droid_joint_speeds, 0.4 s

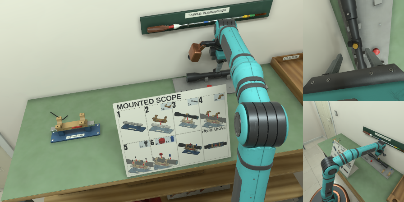R joints 11 13 85 2 70 -99, 822 -139 952, 20 0 -98, -98 4 -20, 71. Base. Camera -147 281 1757, 70 -6 -72, -15 -99 -7

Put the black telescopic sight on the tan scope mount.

[0.02, 0.01, -0.02, 0.00, 0.00, -0.02, 0.36, 0.000, 0.000, 0.000]
